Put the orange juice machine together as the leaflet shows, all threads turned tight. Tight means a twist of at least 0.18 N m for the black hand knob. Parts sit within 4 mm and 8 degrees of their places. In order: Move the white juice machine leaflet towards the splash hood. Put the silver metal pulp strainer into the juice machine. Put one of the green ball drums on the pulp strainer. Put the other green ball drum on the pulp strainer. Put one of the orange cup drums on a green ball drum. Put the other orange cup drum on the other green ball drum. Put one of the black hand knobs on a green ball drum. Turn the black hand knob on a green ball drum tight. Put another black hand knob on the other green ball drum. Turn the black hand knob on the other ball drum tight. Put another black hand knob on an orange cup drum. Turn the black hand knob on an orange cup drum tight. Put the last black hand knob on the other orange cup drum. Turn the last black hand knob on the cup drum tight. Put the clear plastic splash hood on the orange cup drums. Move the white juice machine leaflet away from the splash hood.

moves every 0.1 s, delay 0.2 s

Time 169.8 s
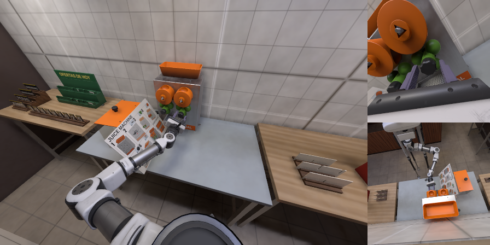C541 R493620412526501597594522474052e426610281

R501500500486500444500
R500500499486500444500
R500500500485500444500
R500499500485500445500
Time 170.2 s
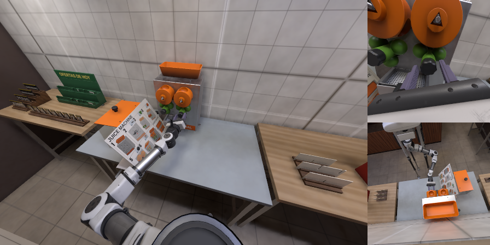C541 R493620412526501597584451478052e431622278

R500500500485500445500
R500500499485499444500e527532494
R501500500485499444500
R501500500485500444500
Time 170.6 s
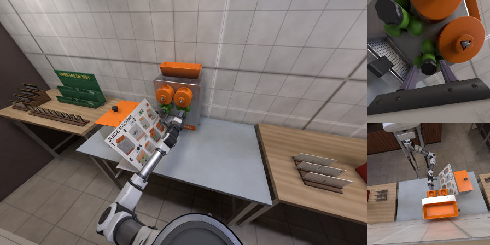C541 R493620412526501597512401497052e442638274

R500500500485500444500
R500500500485500444500
R501500500486500445500
R501500500486500445500
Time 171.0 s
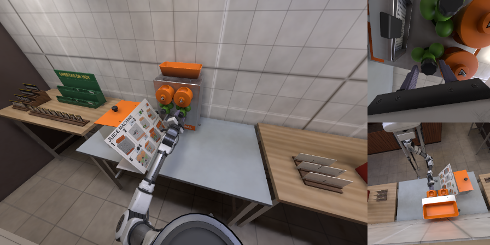C541 R493620412526501597444418515052e451646273

R500500500485500444500
R500499499485500444500
R500499499485500444500
R500500500486500447475e522507502
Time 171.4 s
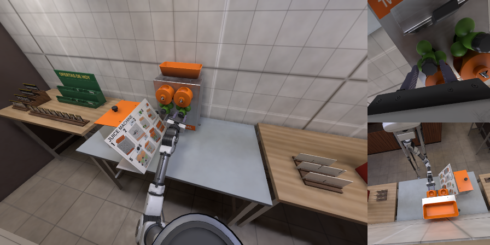C541 R494620411526500597403498526052e469657273

R500500500490500463500
R500500500495500481500
hold
hold
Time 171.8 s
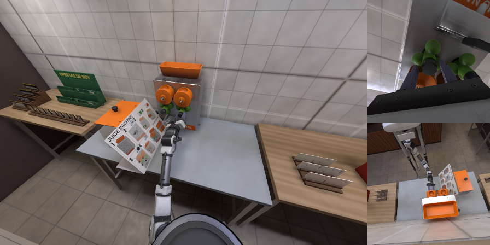C541 R494620411526500597421557521052e475659273

hold
R501499500500500500500
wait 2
R502500500506500523490
R502500500512500546500
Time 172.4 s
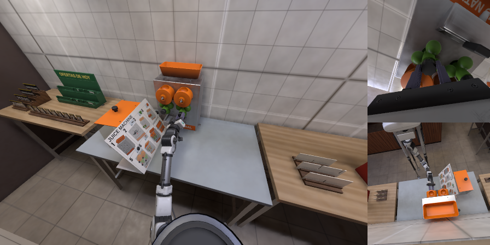C541 R493620411526501597424562520035e476659273

R501500500515500557500e475491498
R501501500515500558500
R501501500515500558500
R501501500515500558500e465483499
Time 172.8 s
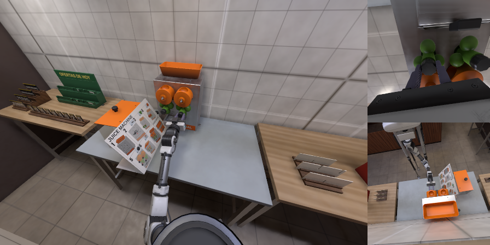C541 R493620411526500597403505526035e471657273

R501501500515500558500
R501502500515500557500
R501502500515500557500
R501502500515500557500
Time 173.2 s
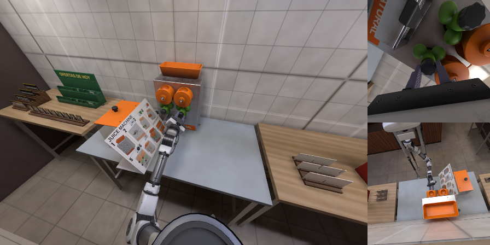C541 R493620411525500597432429518035e457651273

R500502500514500557500
R500502500514500557500
R500502500514500557500
R500502500514500557500
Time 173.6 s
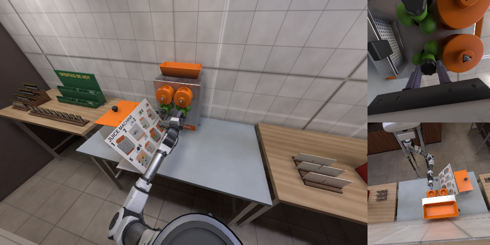C541 R493619412525500597516401496035e442638274

R499501501515500557500
R499501501515500557500
R499500501515500558500
R499500501514500557500
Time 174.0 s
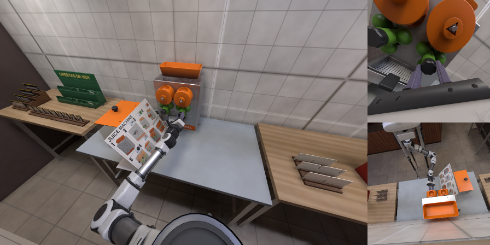C541 R493619412525500597581446478035e433626277

R499500501514500557500
R499499500515500556500
R500499500515500556500
R500499500515500556500e493447519
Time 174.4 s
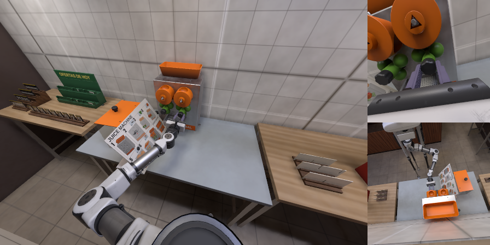C541 R493619411526500597595517475035e427613281

R500499500515500556500e497447519
R500499500514500556500
R501499500514500556500
R501499500513500553518
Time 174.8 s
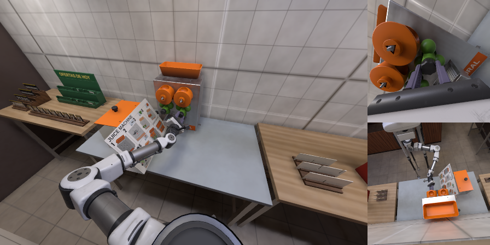C541 R493619411525500597552584487035e424592287

R501499500509501538500
R501499500504501519500
R500501500501500506500
hold
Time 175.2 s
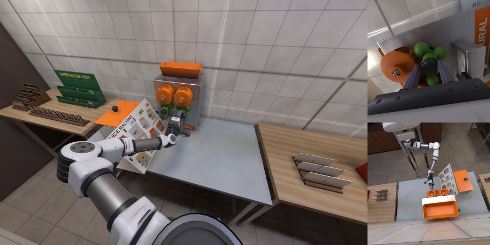C541 R493619411526500597489599503053e428571297

hold
R500500500499500500500
hold
hold
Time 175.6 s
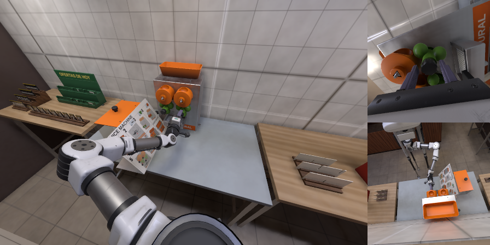C541 R493619411526500597488599503053e428571297

hold
R500501500494500478500
R500502500488500455500e486545480
R499502500485499444500
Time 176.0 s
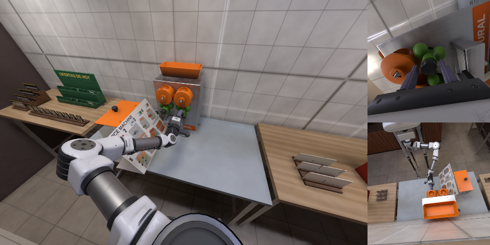C541 R493619412526501597498600500053e427573296

R500501500485500443500
R501500499486500443500
R499501500486500444500
R499500500485500444500
